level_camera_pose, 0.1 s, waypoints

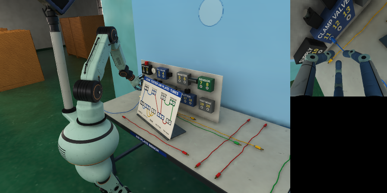R -60 598 1491, 53 77 37, -44 62 -65, 26, tips 0 -20 147, 18 11 147, -18 11 147. Base. Camera 738, -3 41 91, 100 7 0
R485649623553577537456562435026t500500500i500500500m500500500 B500500500

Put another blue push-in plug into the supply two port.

R477648619541583538459554426024
